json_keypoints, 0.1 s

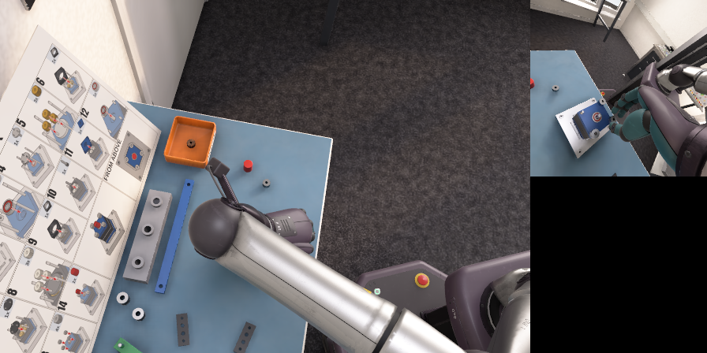R 450 -214 121, 0 0 -100, -100 -9 0, 16, tips 16 31 124, 24 62 126, 6 62 125, -11 43 56, -22 42 51. Base. Camera 584 14 925, -15 -40 -91, -97 24 6
{"arm": {"points": [449.5, -214.1, 241.5, 467.6, -212.6, 121.5, 432.1, -215.9, 121.4], "thumb": [15.8, 31.2, 124.5], "index": [24.5, 61.7, 125.8], "middle": [6.2, 62.0, 125.4], "ring": [-10.5, 43.1, 56.2], "little": [-22.1, 41.8, 51.3]}, "base": [0.0, 0.0, 0.000]}

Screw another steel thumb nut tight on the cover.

{"arm": {"points": [448.7, -212.6, 244.0, 462.7, -200.8, 124.1, 435.3, -224.5, 124.0], "thumb": [16.1, 30.7, 124.5], "index": [24.5, 63.0, 125.8], "middle": [6.2, 61.8, 125.2], "ring": [-10.5, 41.1, 62.2], "little": [-21.1, 39.8, 56.3]}, "base": [-0.1, 0.1, 0.000]}
